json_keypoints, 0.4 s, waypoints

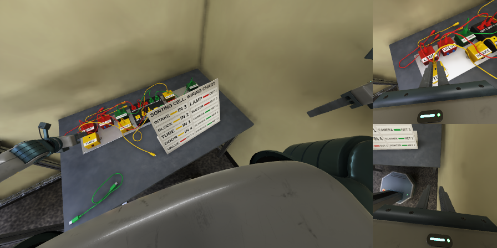R 227 -582 1147, 25 2 -97, 8 -100 0, 28. L 602 424 906, 66 -10 -75, -16 -99 0, 13. Base. Head -19 58. Camera 117 -23 1525, 49 -17 -85, -33 -95 0
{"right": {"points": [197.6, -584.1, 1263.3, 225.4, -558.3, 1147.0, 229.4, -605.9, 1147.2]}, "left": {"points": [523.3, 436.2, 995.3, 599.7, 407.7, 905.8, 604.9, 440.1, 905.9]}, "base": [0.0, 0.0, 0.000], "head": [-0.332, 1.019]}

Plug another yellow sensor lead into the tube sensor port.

{"right": {"points": [197.7, -584.1, 1263.4, 225.5, -558.2, 1147.1, 229.5, -605.8, 1147.2]}, "left": {"points": [522.5, 439.1, 976.0, 601.4, 416.4, 887.8, 604.5, 436.2, 887.8]}}
